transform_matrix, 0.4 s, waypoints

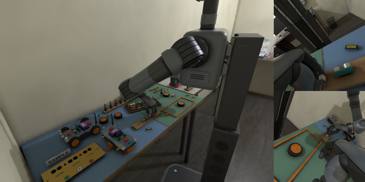R 267 -369 121, 0 1 -100, 12 99 1, 31, tips 17 14 109, 27 79 110, 6 44 75, -13 40 67. L 338 -6 35, -5 0 -100, 100 2 -5, 6, tips 16 -36 122, 25 -61 125, 6 -56 122, -13 -40 63. Base. Camera -37 802 632, 46 -78 -42, -87 -49 -4
right matrix: -0.993 0.117 -0.004 0.267 0.117 0.993 0.006 -0.369 0.005 0.006 -1.000 0.121; gripper: 0.031; thumb: 0.017 0.014 0.109; index: 0.027 0.079 0.110; middle: 0.006 0.044 0.075; ring: -0.013 0.040 0.067
left matrix: -0.022 0.998 -0.051 0.338 1.000 0.022 0.004 -0.006 0.005 -0.051 -0.999 0.035; gripper: 0.006; thumb: 0.016 -0.036 0.122; index: 0.025 -0.061 0.125; middle: 0.006 -0.056 0.122; ring: -0.013 -0.040 0.063
base: 0.000 0.000 0.000

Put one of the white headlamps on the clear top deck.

right matrix: -0.993 0.117 -0.004 0.267 0.117 0.993 0.006 -0.369 0.005 0.005 -1.000 0.121; thumb: 0.017 0.013 0.109; index: 0.027 0.079 0.111
left matrix: -0.013 0.999 -0.050 0.330 1.000 0.013 0.004 0.040 0.004 -0.050 -0.999 0.088; gripper: 0.000; thumb: 0.019 -0.045 0.120; index: 0.024 -0.050 0.122; middle: 0.006 -0.055 0.122; ring: -0.013 -0.040 0.059
